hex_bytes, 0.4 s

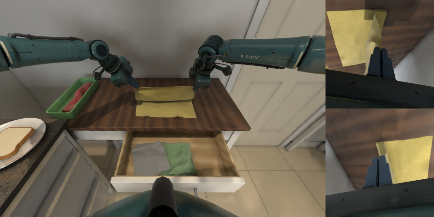R 150 318 498, 1 91 41, 0 41 -91, 2. L -122 310 507, 44 83 35, 0 -39 92, 2. Base. Head 0 42. Camera 1280, 0 67 74, 100 0 0

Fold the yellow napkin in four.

7F995484F9C07FB7F8F948336CC86F6B58398B1F95800800800800800
